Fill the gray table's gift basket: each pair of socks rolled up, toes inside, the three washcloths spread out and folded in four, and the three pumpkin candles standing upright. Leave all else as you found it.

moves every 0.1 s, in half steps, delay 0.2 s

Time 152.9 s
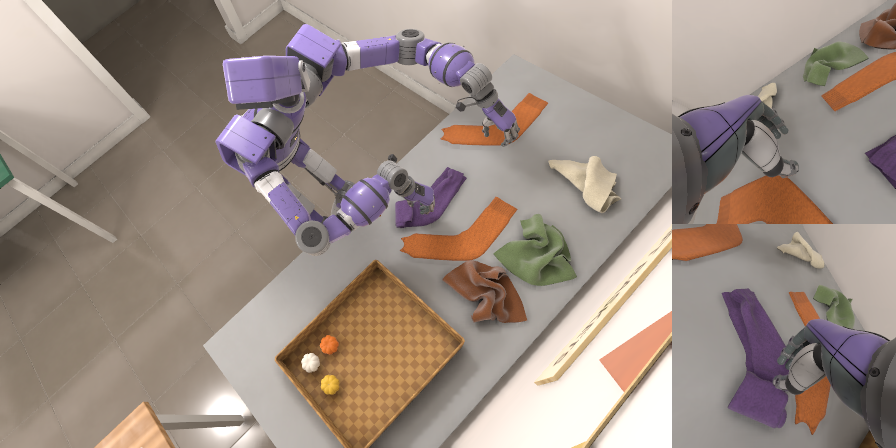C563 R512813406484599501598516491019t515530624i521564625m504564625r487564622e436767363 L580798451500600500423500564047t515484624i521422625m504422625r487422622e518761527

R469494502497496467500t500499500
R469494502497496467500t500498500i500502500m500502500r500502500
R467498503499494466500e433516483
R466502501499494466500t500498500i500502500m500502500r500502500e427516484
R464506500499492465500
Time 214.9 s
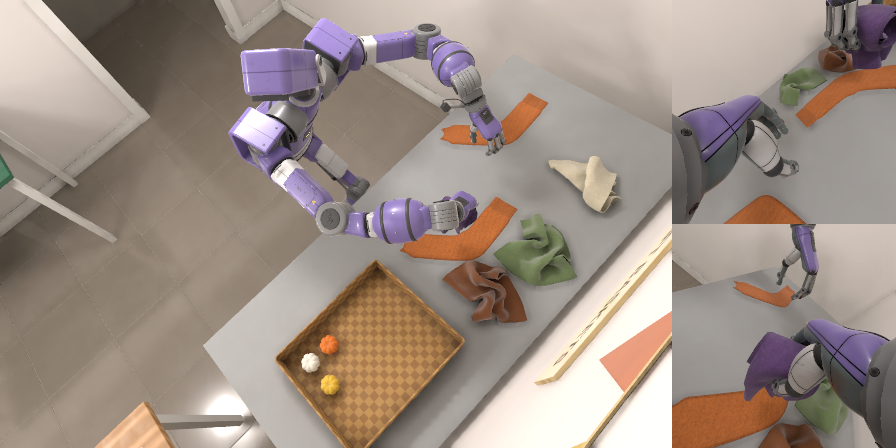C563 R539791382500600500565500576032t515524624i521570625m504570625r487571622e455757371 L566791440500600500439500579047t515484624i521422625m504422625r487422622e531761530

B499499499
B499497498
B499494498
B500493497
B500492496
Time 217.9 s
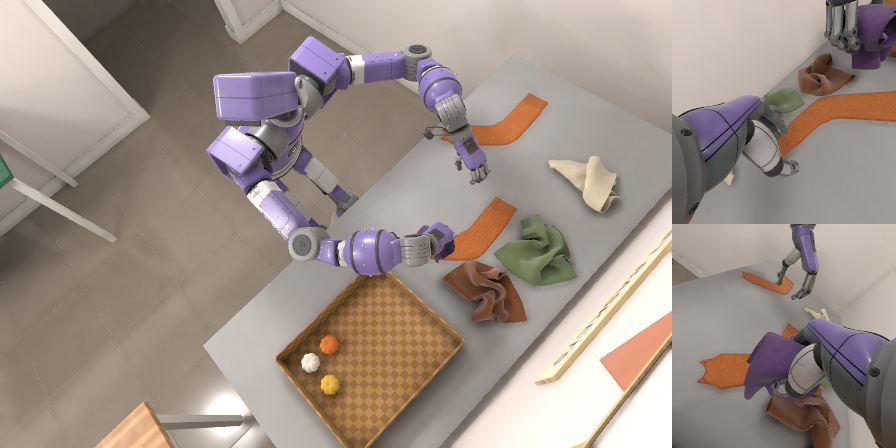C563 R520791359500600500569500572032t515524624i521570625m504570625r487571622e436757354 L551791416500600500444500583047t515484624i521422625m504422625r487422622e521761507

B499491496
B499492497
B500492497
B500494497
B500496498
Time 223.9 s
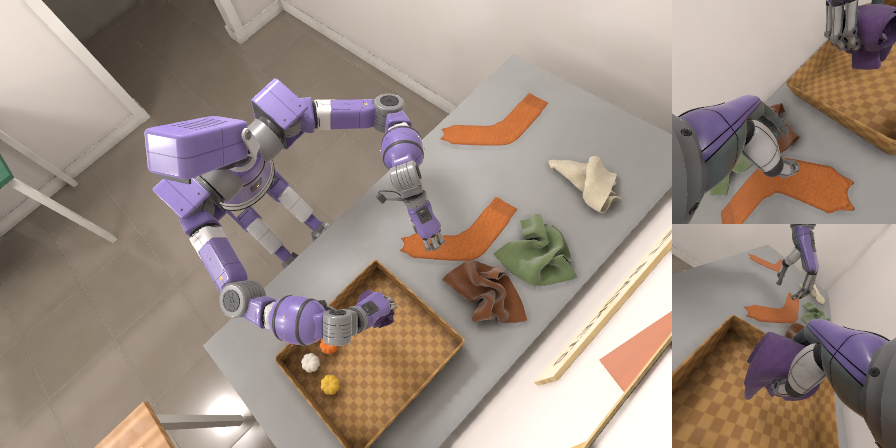C563 R475791313500600500578500562032t515524624i521570625m504570625r487571622e391757319 L513791365500600500455500589047t515484624i521422625m504422625r487422622e496761460

hold
hold
hold
hold
hold
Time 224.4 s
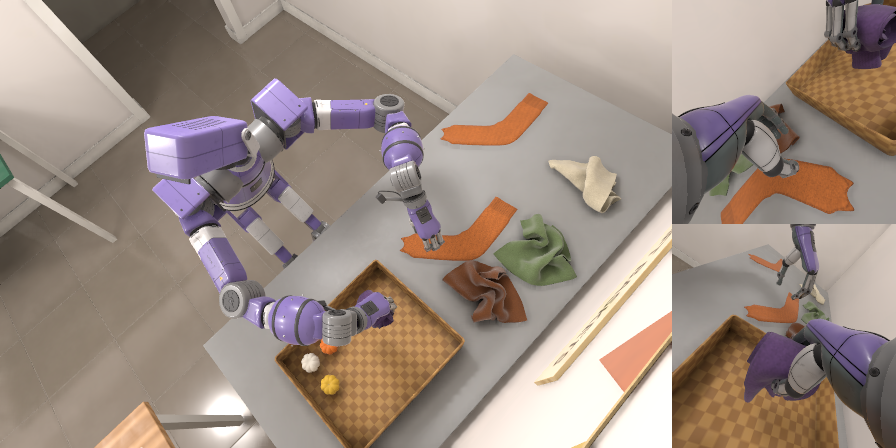C563 R475791313500600500578500562032t515524624i521570625m504570625r487571622e391757319 L513791365500600500455500589047t515484624i521422625m504422625r487422622e496761460

hold
hold
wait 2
R496520501506500492500
R494542502512500485500
R490554501517500482500
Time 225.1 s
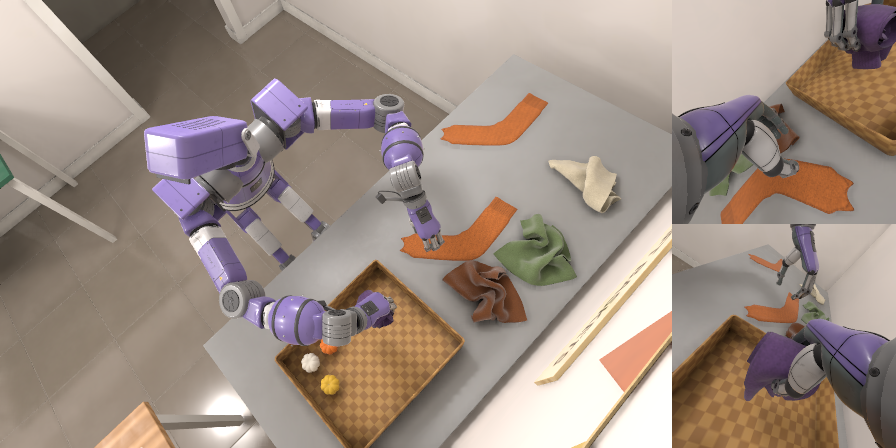C563 R475791313500600500578500562032t515524624i521570625m504570625r487571622e391757319 L513791365500600500455500589047t515484624i521422625m504422625r487422622e496761460

R492550501516500480500
R492552501514502480500
R492552503514502480500
R492548501513500483500
R493544498511500484500
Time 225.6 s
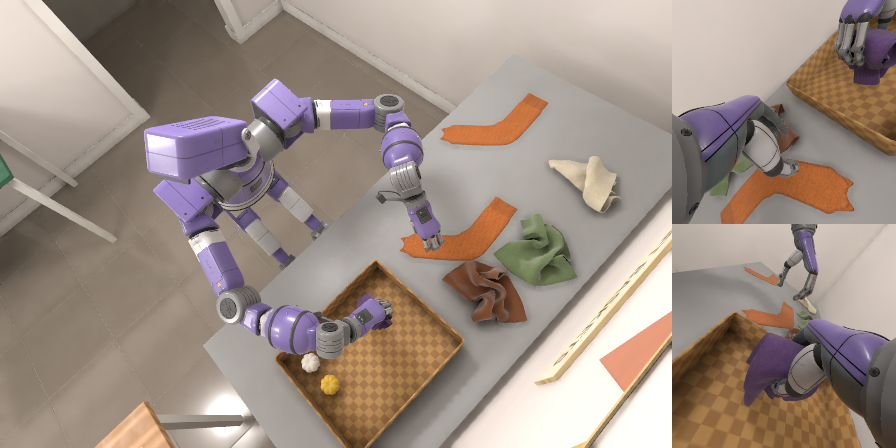C563 R474803314515598512577480561032t515524624i521570625m504570625r487571622e383769318 L513791365500600500455500589047t515484624i521422625m504422625r487422622e496761460

R494534496510500486500
R491530492509500489500
R491528492508500491500
R491528492506500494500
R490520491504500494500
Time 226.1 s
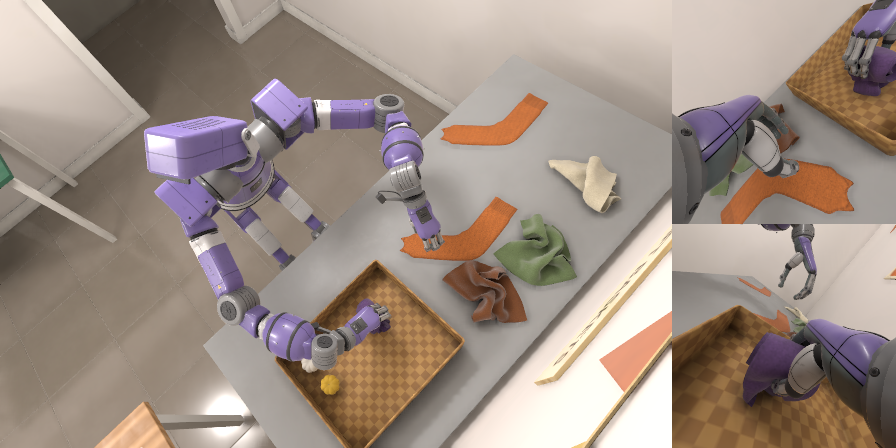C563 R473813314529593522573464558032t515524624i521570625m504570625r487571622e379778321 L513791365500600500455500589047t515484624i521422625m504422625r487422622e496761460

R489514487
R486510484500500500500
R486510484
R486510484
R486510484499500503500
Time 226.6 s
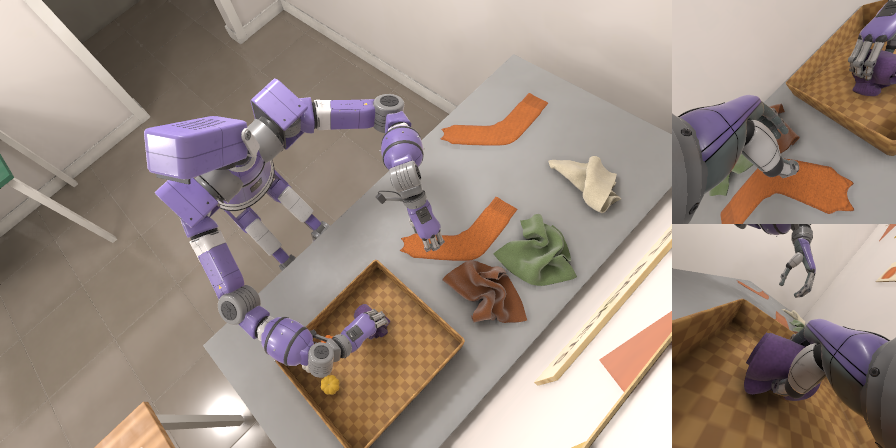C563 R470818311532591525572459556032t515524624i521570625m504570625r487571622e378781322 L513791365500600500455500589047t515484624i521422625m504422625r487422622e496761460

R487508486497500505500
R487508486494500506500
R487508486492500509500
R484508484492500509500
R484506484494500508500
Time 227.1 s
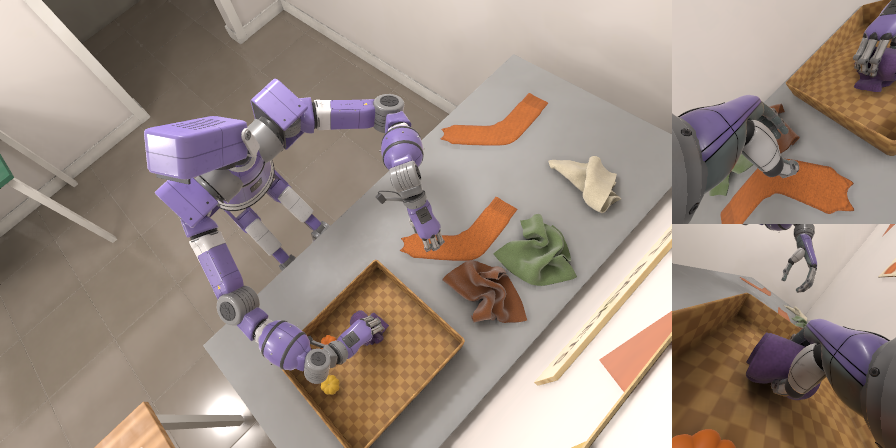C563 R466821307530593523573462557032t515524624i521570625m504570625r487571622e377780321 L513791365500600500455500589047t515484624i521422625m504422625r487422622e496761460

R487506486492500509500e495486491
R489508485491500511500
R487508486491500511500
R487508487490500514500
R489508485488500515500
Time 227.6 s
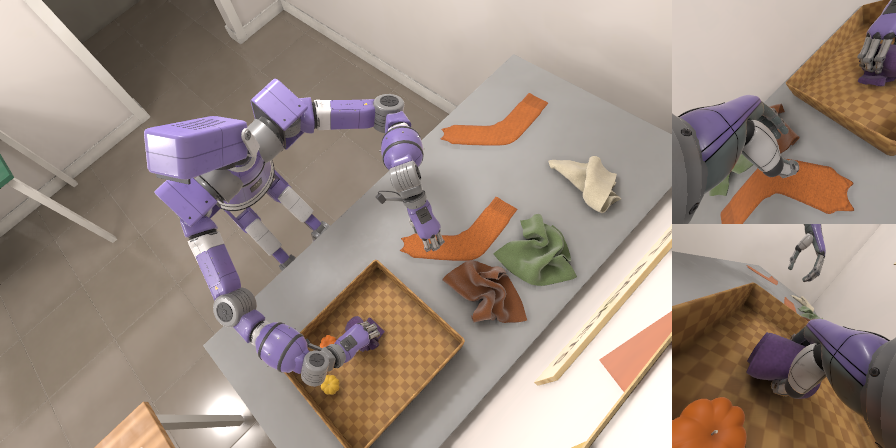C563 R462823303522596517576473559032t515524624i521570625m504570625r487571622e376777319 L513791365500600500455500589047t515484624i521422625m504422625r487422622e496761460

R489508485488500515500
R487510487490500514500
R493504492
R497502497497500503500
Ri500499500
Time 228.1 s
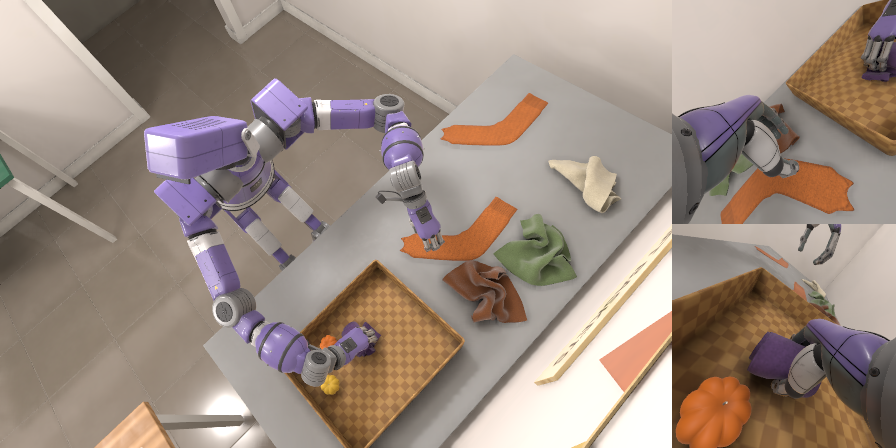C563 R459825299510599508578487561032t515524624i521570625m504570625r487571622e377775318 L513791366500600500455500589047t515484624i521422625m504422625r487422622e496761460

hold
hold
hold
R506498504494500508500t500498501i500502500m500502500r500502500
R511494507490500514500t500497501i500503500m500504500r500503500
R511494509491500511500t500496500i500505500m500505500r500504500
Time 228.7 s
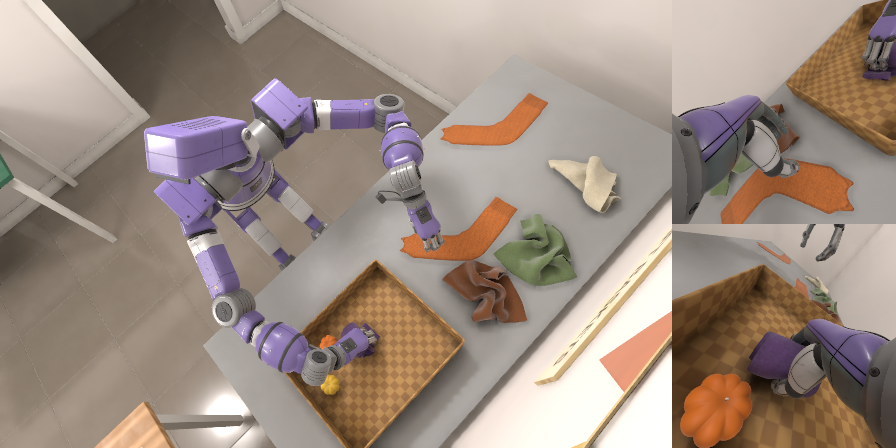C563 R458825298508599506578490561032t515524624i521570625m504570625r487571622e377774318 L513791366500600500455500589047t515484624i521422625m504422625r487422622e496761460

R508498506t500498500i500503500m500503500r500502500
R506500504t500496500i500504500m500504500r500504500
R506498504t500498500i500501500m500501500r500502500
R506498504t500495500i500504500m500504500r500505500
R506498504t500498500i500501500m500501500r500502500
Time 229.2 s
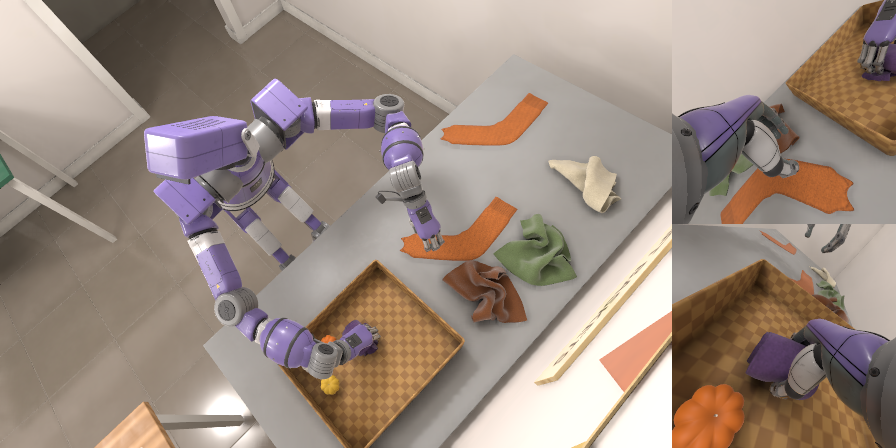C563 R460824300502600501579498562043t515518625i521576625m504576625r487576622e380773318 L513791365500600500455500589047t515484624i521422625m504422625r487422622e496761460

R505500503t500494500i500506500m500505500r500505500
R505500503t500498500i500502500m500501500r500501500
R503500503t500494500i500506500m500506500r501506500
R503498503t500498500i500502500m500502500r501502500
Rt500494500i500506500m500506500r500506500
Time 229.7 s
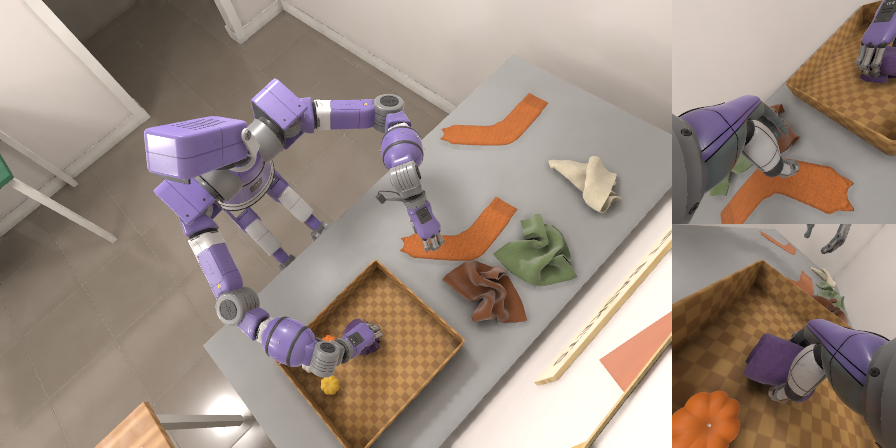C563 R462824301502600501579498562052t515513625i521580626m504580625r487581622e381773319 L513791365500600500455500589047t515484624i521422625m504422625r487422622e496761460

R501496502t500498500i500502500m500502500r500502500
R500496500t500494500i500506500m500506500r500506500
R500496500t500497500i500503500m500503500r500503500
Rt500494500i500506500m500506500r500506500
R500496500t500497500i500503500m500503500r500503500
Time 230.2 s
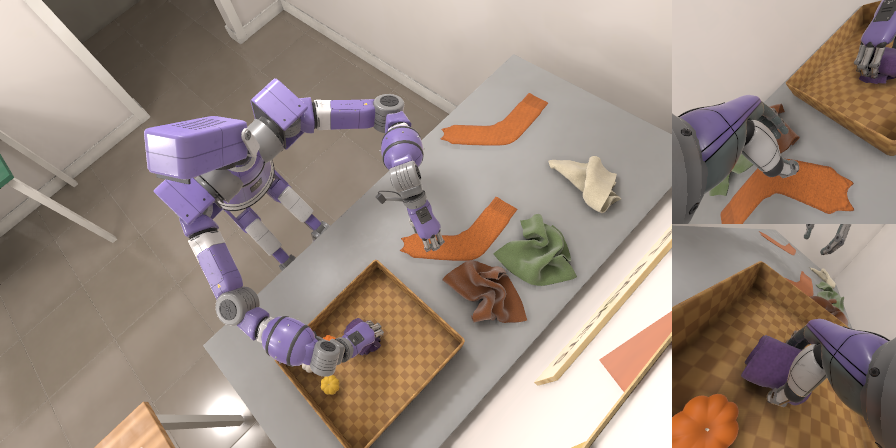C563 R462823301502600501579498562066t515506625i521587626m504587625r488588622e381772319 L513791365500600500455500589047t515484624i521422625m504422625r487422622e496761460

R499494498t500494500i500506500m500506500r500505500
R499490498i500504500m500504500
R500480500499500503500t500496500i500504500m500504500r500504500
R500468500t500498500m500503500r500503500
R500462500
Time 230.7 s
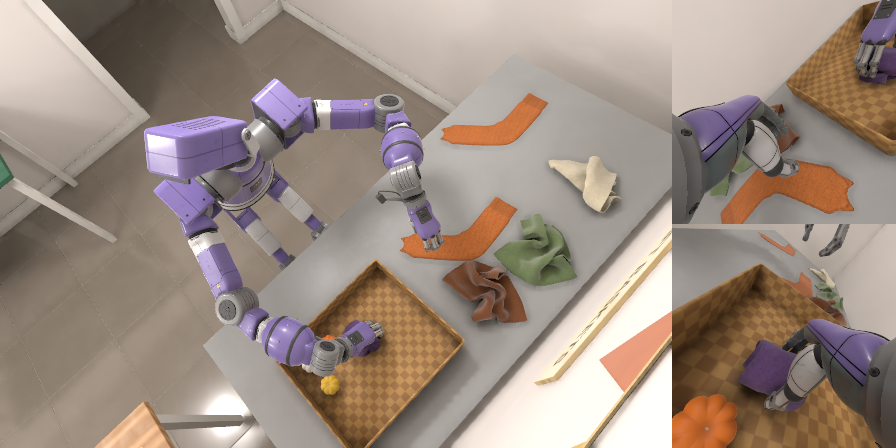C563 R462822301502600501579498562081t515499625i521595626m504594625r488594622e381772319 L513791365500600500455500589047t515484624i521422625m504422625r487422622e496761460

R500464500t500498500i500502500m500502500r500502500
R500462500499500503500
R500464500
R500476500
hold
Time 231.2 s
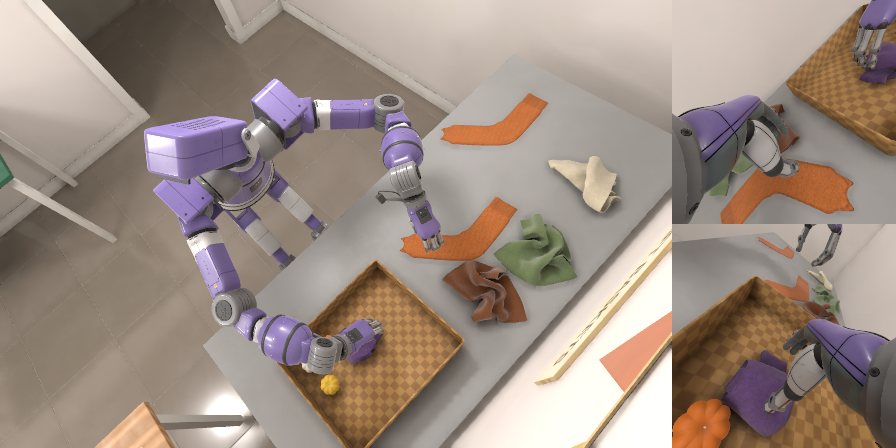C563 R462812301500600500579500562087t515496625i521598626m504598626r487598622e380768317 L513791365500600500455500589047t515484624i521422625m504422625r487422622e496761460

hold
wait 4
R498498501500504500500t500501500i500499500m500498500r500499500
R494492502500508500500t500506500i500493500m500493500r500494500e480496492
R488486502500514500500t500510500i500489500m500488500r500489500
R484480503500520500500t500510500i500490500m500495500r500490500
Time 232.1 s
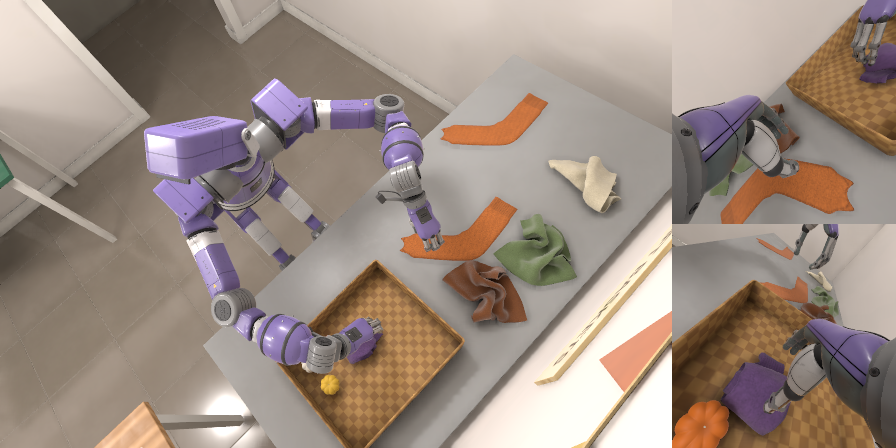C563 R462810301500600500579500561086t515496625i521598626m504597626r487598622e380767317 L513791365500600500455500589047t515484624i521422625m504422625r487422622e496761460

R480476505500524500500t500502500i500497500m500495500r500496500
R477470506500528500500t500502500i500498500r500498500
R477470506500530500500t500499500i500500499m500499500
R477470508502530499500t500504500i500498500
R477470506502530499500t500502500i500499500m500499500
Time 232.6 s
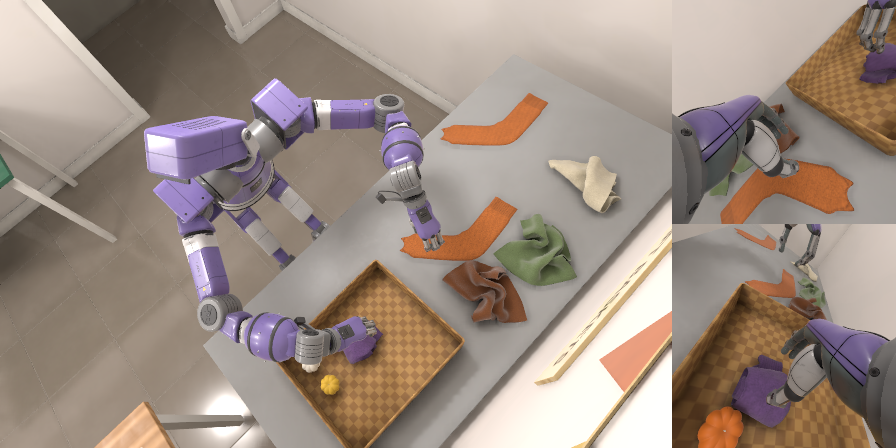C563 R457804302499600500589501545066t515505625i521587626m504587626r488587622e369767313 L513791365500600500455500589047t515484624i521422625m504422625r487422622e496761460

R477470506499530498500t500501500i500498500m500498500
R477470506500530500500t500503500i500497500m500497500
R477470506500530500500t500498500i499500500m500499500
R479472505500528500500t500503500i500499500m500499500
R482476504500522500500t500499500i500502500m500501500e475486496
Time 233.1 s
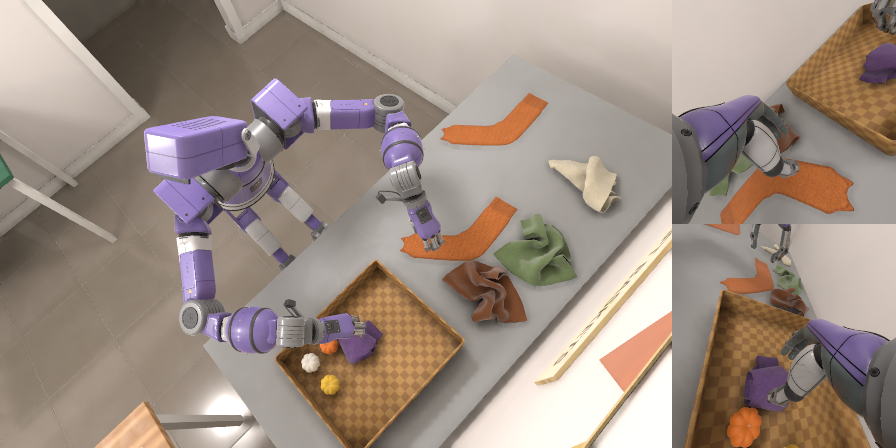C563 R451796304500600500599500517060t515509625i521583625m504584626r488586622e356764310 L513791365500600500455500589047t515484624i521422625m504422625r487422622e496761460

R488484502502516499500e482486496
R492490503502510499500
hold
R498498501500502500500
hold
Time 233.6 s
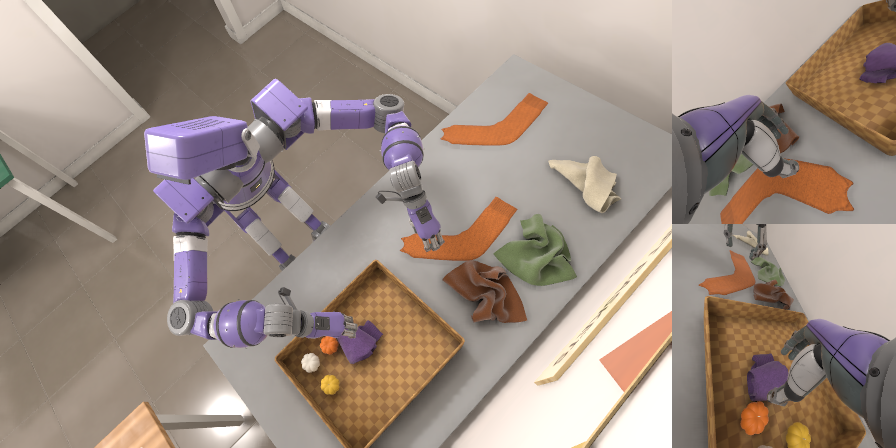C563 R447791305501600500600499501062t515508625i521585625m504585626r488586622e352762310 L513791366500600500455500589047t515484624i521422625m504422625r487422622e496761460

hold
R502508493499492503500i500498500m500498500r500498500
R502514489499484503500i500499500m500499500r500495500
R502518489499480503500t500504500i500497500m500498500
R501518489499480503500t500503500i500496500m500495500
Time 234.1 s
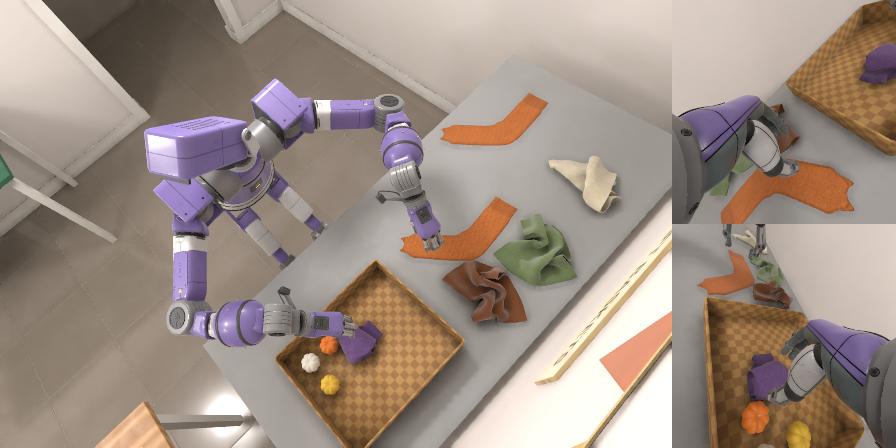C563 R447792304500600500600500502062t515508625i521585625m504585626r488586622e352762310 L513791366500600500455500589047t515484624i521422625m504422625r487422622e496761460

R502518487499480504500i500495500m500495500r500496500
R502518487499482504500t500504500i500495500m500495500r500495500
R502518487499482503500t500508500i500495500m500495500r500495500
R502518489499482503500t500502500i500498500m500498500r500495499
R502518489499480503500t500504499i500496499m500497499
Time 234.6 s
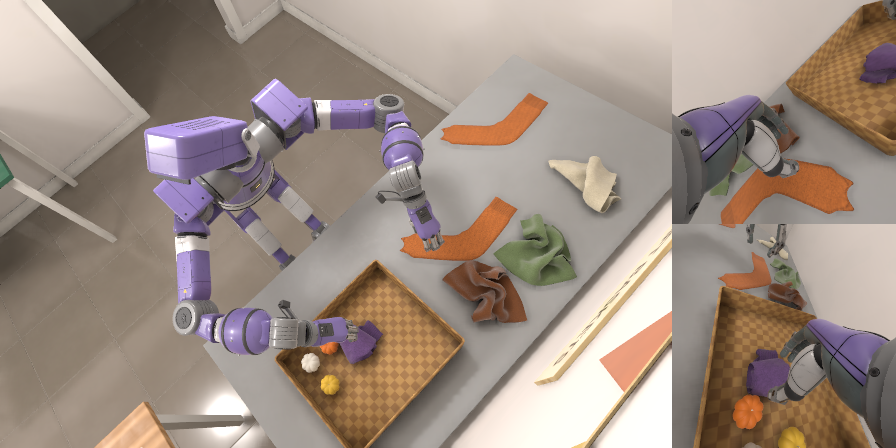C563 R448796301497600499598503520052t515512625i521579625m504579626r488578622e356763310 L513791365500600500455500589047t515484624i521422625m504422625r487422622e496761460

R502518487497480503500t500503500i500495500m500495500r500495500
R500518487499482504500t500505500m500495500
R502518487499482504500t500505500i500496500m500495500r500495500
R502518489499480503500t500506500i500495500m500495500
R502518487499480503500t500505500i500495500m500495500r500495500
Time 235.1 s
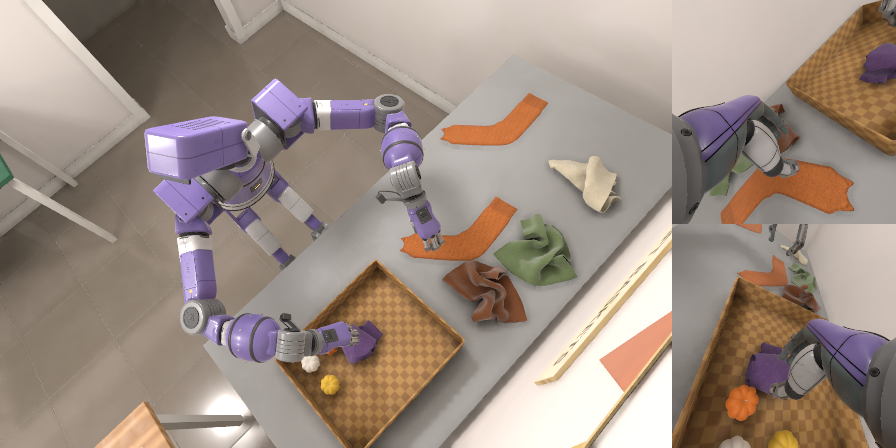C563 R448801298495600497593506536038t515519625i521572625m504572625r488571622e361764311 L513791365500600500455500589047t515484624i521422625m504422625r487422622e496761460

R500518487499482503500t500505500i500496500m500496500
R502516489497482503500t500506500i500495500m500495500r500495500
R502518489497480503500t500506500i500496500m500496500
R502518489499482503500t500503499i500499500m500499500r500496500
R501522489501486502500t500507498i500497499m500498499
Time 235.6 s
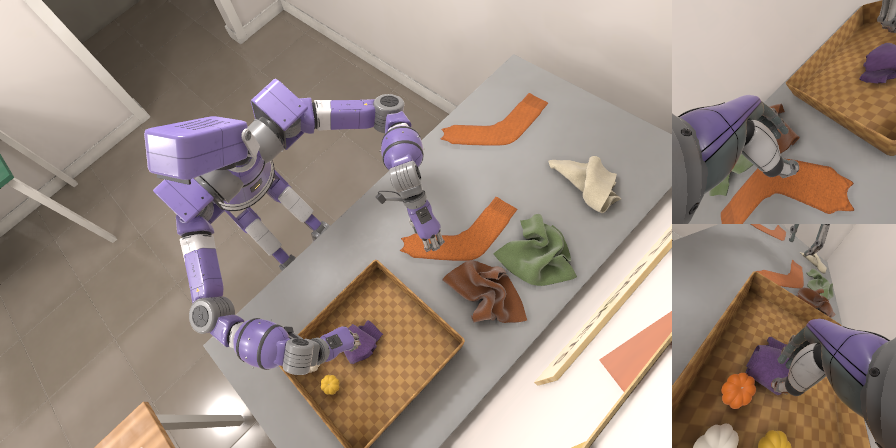C563 R448806294493600495585509552023t515527625i521565625m504565625r488565622e367765312 L513791365500600500455500589047t515484624i521422625m504422625r487422622e496761460

R501524491502488499500t500501500i500499500m500499500
R501528496504492494500t500503500i500498500
R500530500506498492500t500499501i500500501m500499501r500499500
R500532500506500492500t500501500i500499500m500499500
R502530499506500492500t500505499i500497499m500498499
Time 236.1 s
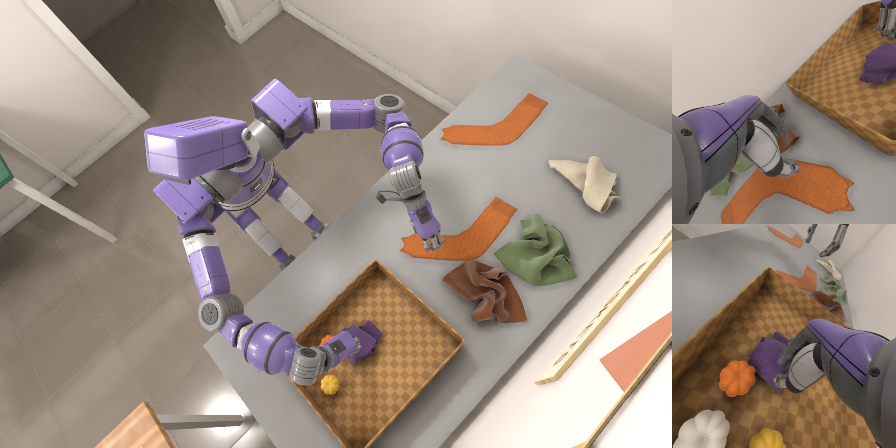C563 R449812292494600495578507562014t515533624i521562625m504562625r488561622e372766313 L513791365500600500455500589047t515484624i521422625m504422625r487422622e496761460

R508522506504500494500t500501500i500498500
R512508511t500504499i500497500m500498500r500495500
R515502514t500503499
R517500513t500499500i500501500m500500501r500501500
R520502514t500497501i500501500
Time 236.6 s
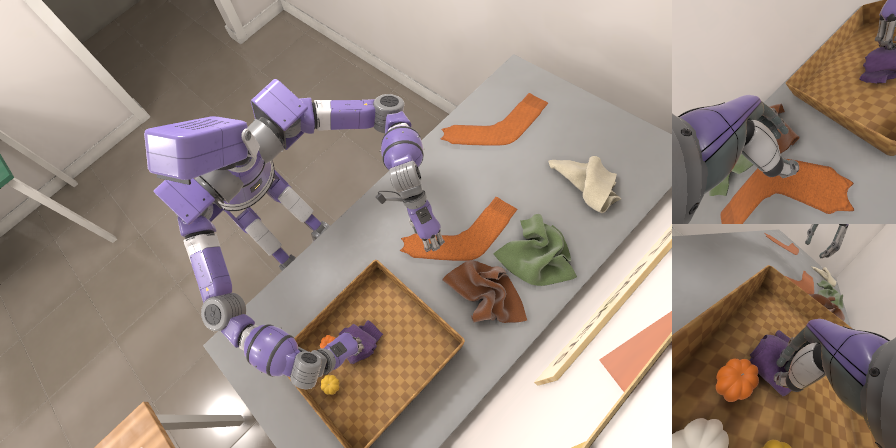C563 R450818293500600500578501562009t515535624i521559625m504560625r488559622e372770315 L513791365500600500455500589047t515484624i521422625m504422625r487422622e496761460

R519500513
R517500513
R515500514e509494501
R515504514
R517504513499500503500
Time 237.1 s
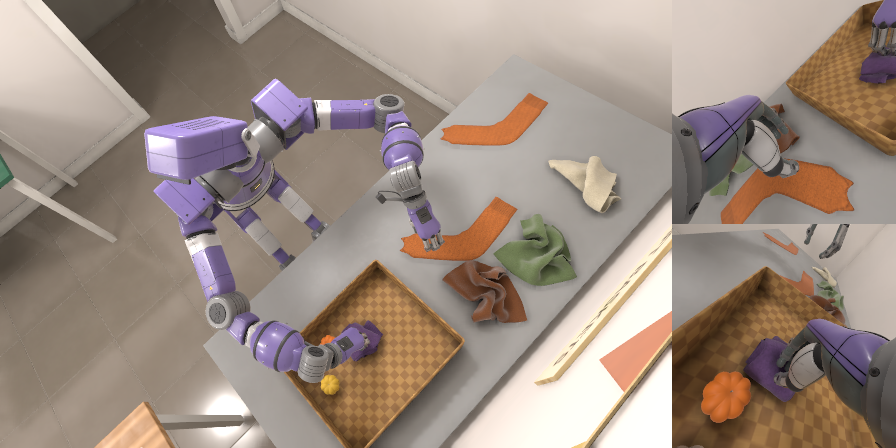C563 R455818297499600499578501562010t515534624i521559625m504560626r488560622e375770316 L513791365500600500455500589047t515484624i521422625m504422625r487422622e496761460

R518506515497500505500
R519502513496500506500
R517502513496500506500
R517502513495500504500i500501500
R518504515495500504500
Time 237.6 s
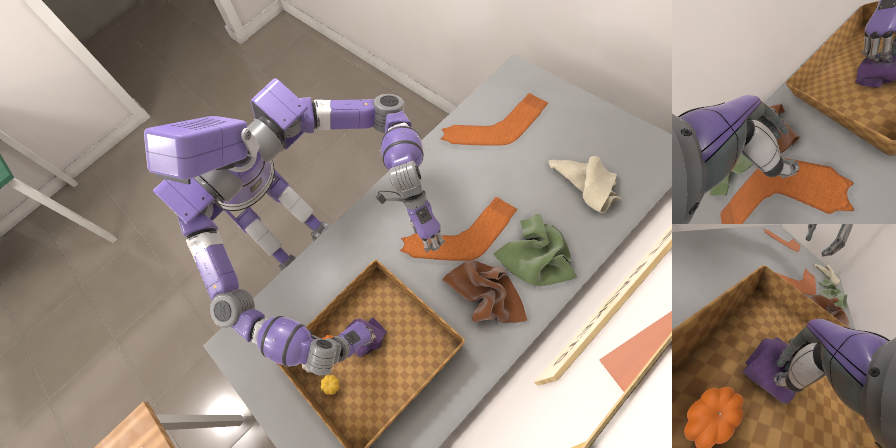C563 R459819300497600498578504562010t515534624i521559625m504560626r488560622e379769317 L513791365500600500455500589047t515484624i521422625m504422625r487422622e496761460

R518506515496500506500
R517506513496500506500
R517504513496500506500
R511502507i500501501
hold
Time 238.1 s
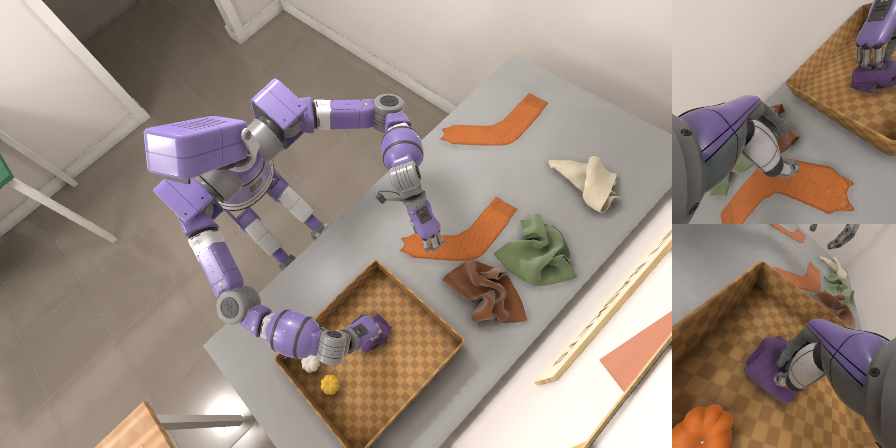C563 R463820304492599494578510562010t515534624i521559625m504559626r488560622e384768319 L513791365500600500455500589047t515484624i521422625m504422625r487422622e496761460

hold
Rm500500499
hold
R501498502t500499500i501502500m500502500r500502500
R504488505i501503500
R506478506t500498500i500504500m500503500r500503500
R508472510498502501500t500498500i500504500m500502500
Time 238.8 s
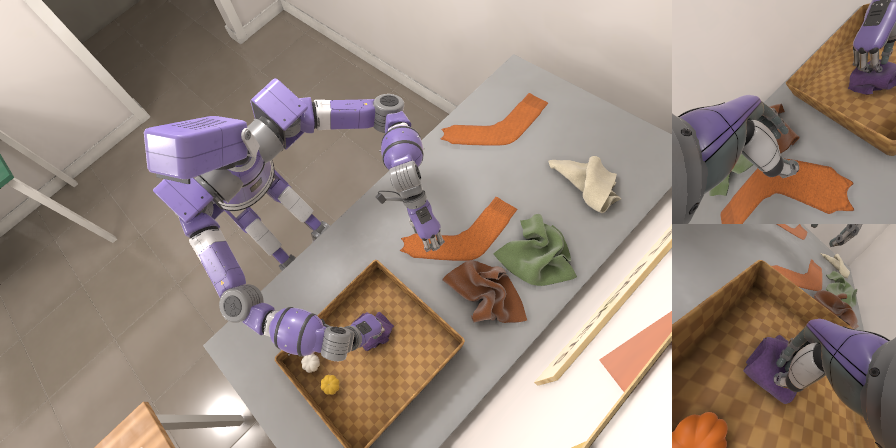C563 R465820305491599493578512562010t515534624i521559625m504560625r488560622e385768319 L513791365500600500455500589047t515484624i521422625m504422625r487422622e496761460

R508476510t500497500m500502500r500502500
R507484508497500503500t500497500i500502500m500503500r500503500
R508494506497500505500t500497500i500502500
R508500506497500505500t500496500i500503500m500504500r500504500
R508502506497500503500
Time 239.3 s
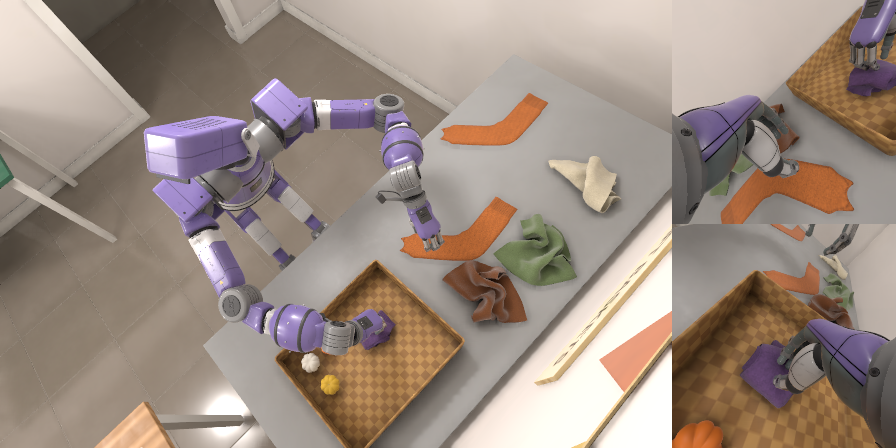C563 R466814307490599491578514561018t515530624i521564625m504563625r488564622e386766319 L513791365500600500455500589047t515484624i521422625m504422625r487422622e496761460

R506502506497500503500t500496500i500504500m500504500r500504500
R506502506497500503500t500498500i500502500r500502500
R508502506497500503500t500495500i500505500m500505500r500505500
R508502506497500503500t500497500i500502500m500502500r500502500
R508500506497500503500t500494500i500505500m500505500r500505500
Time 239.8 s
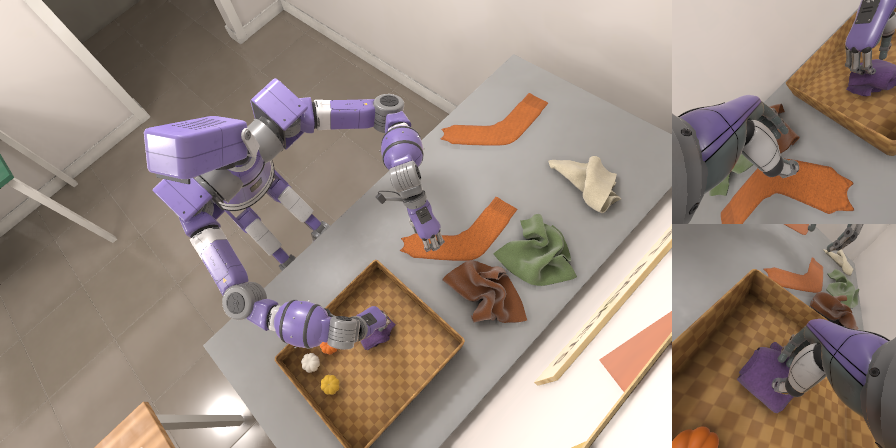C563 R468814308486598489578518561028t515525624i521569625m504569625r488569622e389765320 L513791365500600500455500589047t515484624i521422625m504422625r487422622e496761460

R508500506497500505500t500498500i500502500m500502500r500502500
R508502506t500495500i500506500m500505500r500505500
R508502506497500503500t500498500i500502500m500502500r500502500
R506502506497500503500t500494500i500506500m500506500r500506500
R506500506497500503500t500498500i500502500m500502500r500502500
